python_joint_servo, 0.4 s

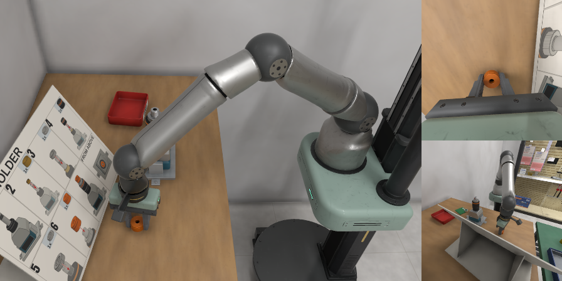R joints -18 49 4 80 -3 52 124, 617 213 14, 0 0 -100, 98 -20 0, 34. Torso joints 461. Camera 528 818 868, -9 -73 -68, -100 6 7
arm.servo_j([-0.314, 0.856, 0.063, 1.390, -0.060, 0.902, 2.167])
arm.gripper.move(0.034)
torso.move(0.461)

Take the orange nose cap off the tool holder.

arm.servo_j([-0.314, 0.857, 0.063, 1.388, -0.060, 0.904, 2.167])
arm.gripper.move(0.053)
